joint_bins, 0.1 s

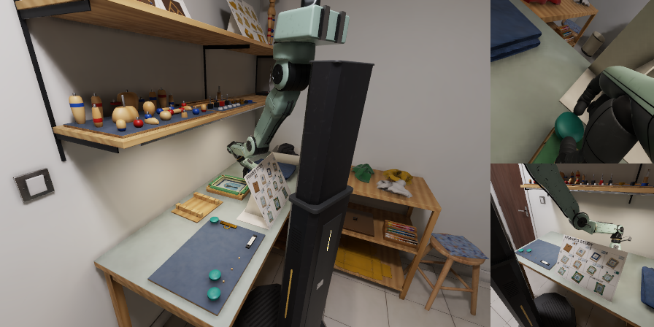R joints 15 29 48 -31 -100 131, 528 -240 59, 1 -5 -100, -81 -58 2, 23, tips 22 27 129, 23 84 131, 8 54 76, -13 52 68. Torso joints 820. Base. Camera -497 704 741, 71 -60 -38, -64 -77 3

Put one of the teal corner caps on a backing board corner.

128 128 127 128 129 128 18 128 128 128 128 128 128 128 128 128 128 128 128 128 128 128 128
